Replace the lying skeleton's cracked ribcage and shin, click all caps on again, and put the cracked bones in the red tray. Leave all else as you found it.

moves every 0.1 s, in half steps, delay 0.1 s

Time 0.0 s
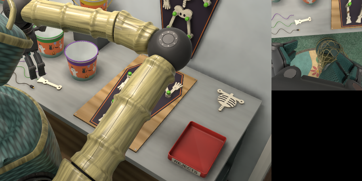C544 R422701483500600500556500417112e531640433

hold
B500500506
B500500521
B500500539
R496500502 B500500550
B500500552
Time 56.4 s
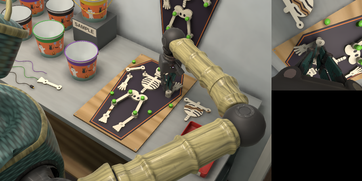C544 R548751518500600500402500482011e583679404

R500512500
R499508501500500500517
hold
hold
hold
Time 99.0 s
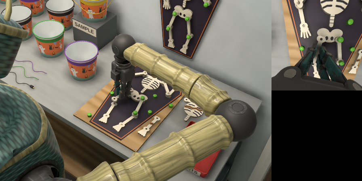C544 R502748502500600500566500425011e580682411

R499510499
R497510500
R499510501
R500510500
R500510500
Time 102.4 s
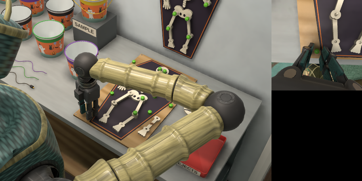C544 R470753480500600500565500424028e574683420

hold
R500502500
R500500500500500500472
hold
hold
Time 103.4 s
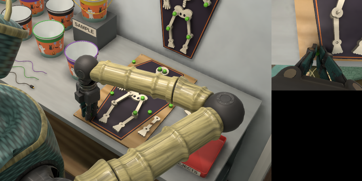C544 R471755480500600500564500423011e574684420

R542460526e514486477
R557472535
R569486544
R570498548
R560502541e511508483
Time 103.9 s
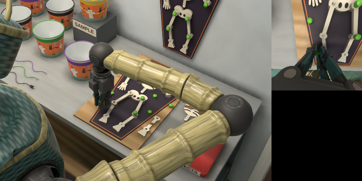C544 R485748489499600499564500423012e577680414

R547502531
R530502518
R512500508
R503500503
hold
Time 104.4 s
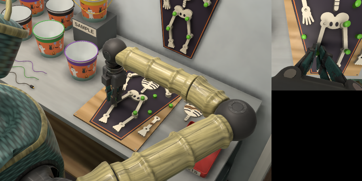C544 R494748495499600500564500423011e580681411

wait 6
R497502500
R497506500500498500500
R499508501
R500508500
R500510500
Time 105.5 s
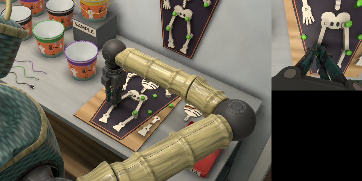C544 R494749495499600500565500424011e579682411

R500512500
R499510501
R500510500
R500514500
R500518500
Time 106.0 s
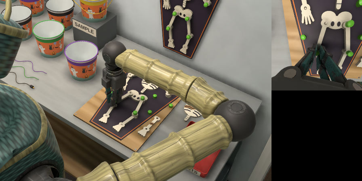C544 R494751495500600500565500424011e579683411

R500522500
R499526501
R497530500
R499500501
hold
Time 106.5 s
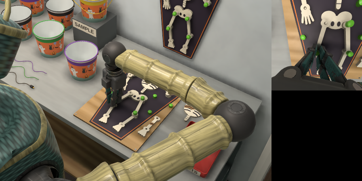C544 R494751495500600500565500424011e579683411

hold
hold
hold
hold
R499500499500500500517
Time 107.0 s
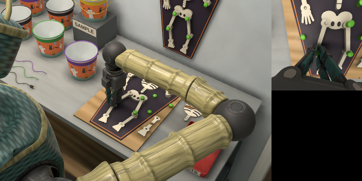C544 R494751495499600500565500424011e579682411

hold
hold
hold
R500492500
R501476501
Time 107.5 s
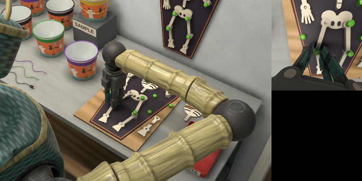C544 R494751495499600500565500424028e579682411

R514472505500500497500
R534484511
R560494518e514506477
R581498525
R594500529
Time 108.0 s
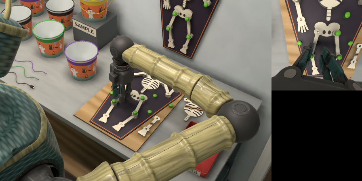C544 R503747498500600500565499424028e581680408

R597500529
R597500529
R594506529e512514476
R581514525
R558522517
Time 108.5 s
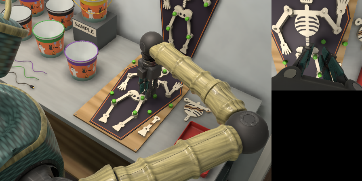C544 R529748506500600500565500424028e585681400

R531518511
R510510504
hold
hold
hold
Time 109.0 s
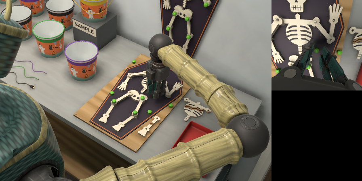C544 R535751508500600500565500424028e586684399

hold
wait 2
R499512501500502500500
R499524501
R499524501
R500516500
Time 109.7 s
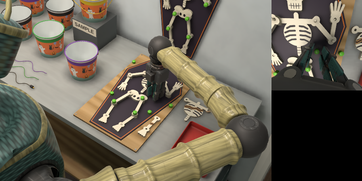C544 R535753508500600500564499423028e586685399

hold
hold
R500500500500500500472
hold
hold
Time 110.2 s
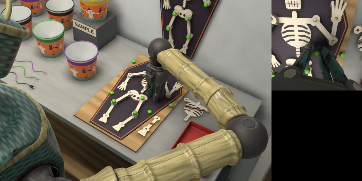C544 R535755508500600500564500423024e586686399

hold
hold
hold
R494480500
R489460500
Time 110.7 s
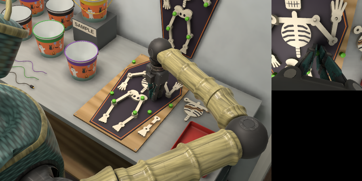C544 R535755508500600500564500423010e586686399

R468456502
R446468504
R425484506e482494536
R415498505e480504541
R419506503
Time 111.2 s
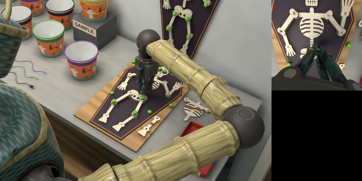C544 R522747509501600500564499423010e583681404

R434506503
R460506501
R483504500
R494502500
hold
